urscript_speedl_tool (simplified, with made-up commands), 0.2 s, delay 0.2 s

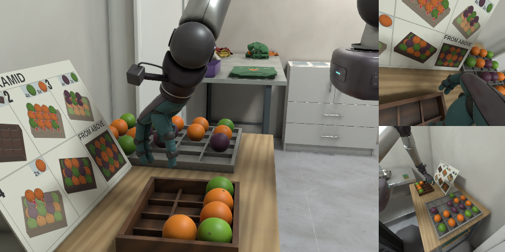R -57 267 720, 11 99 -11, -65 15 74, 65, tips 15 7 125, 24 87 125, 7 87 126, -10 40 66, -22 39 60. Base. Camera 1205, 0 27 96, 100 -1 0

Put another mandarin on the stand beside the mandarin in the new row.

speedl(in_tool([-0.101, 0.214, -0.029, -0.08, 0.00, 0.18]), a=5)
rq_move(82)
set_thumb([0.000, 0.000, 0.000])
set_index([0.000, 0.000, 0.000])
set_middle([0.000, 0.000, 0.000])
set_ring([0.000, 0.000, 0.000])
set_little([0.000, 0.000, 0.000])
set_base([0.000, 0.000, 0.00])
